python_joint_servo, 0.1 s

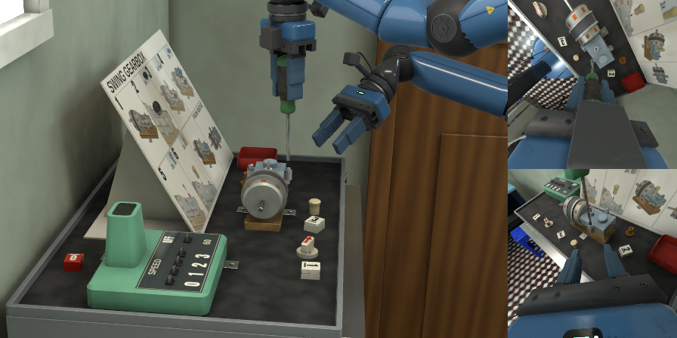R joints 12 2 101 51 -76 115, 555 -148 99, 53 65 -54, 78 -63 0, 42. L joints -28 54 54 0 -111 75, 626 -73 211, -4 2 -100, 74 -68 -4, 30. Torso joints 845. Base. Camera 428 1333 596, 17 -92 -35, -98 -18 2
right.servo_j([0.216, 0.034, 1.754, 0.887, -1.322, 2.016])
right.gripper.move(0.042)
left.servo_j([-0.487, 0.946, 0.950, -0.003, -1.940, 1.313])
left.gripper.move(0.030)
torso.move(0.845)
base.move(0.000, 0.000, 0.000)

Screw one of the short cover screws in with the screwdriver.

right.servo_j([0.215, 0.037, 1.751, 0.887, -1.322, 2.017])
left.servo_j([-0.488, 0.946, 0.932, -0.003, -1.931, 0.808])
left.gripper.move(0.000)
